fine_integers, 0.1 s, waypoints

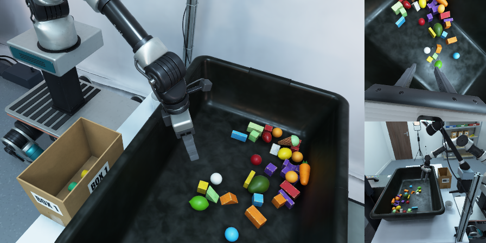R 664 -181 744, 27 12 -96, 58 -81 7, 62. Camera 825 -665 1376, -26 64 -72, 90 43 6
66446,-18065,74368,-29276,-9618,-4630,6231

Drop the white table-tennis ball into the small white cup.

71955,-15274,70349,-28691,-11095,-4958,6381
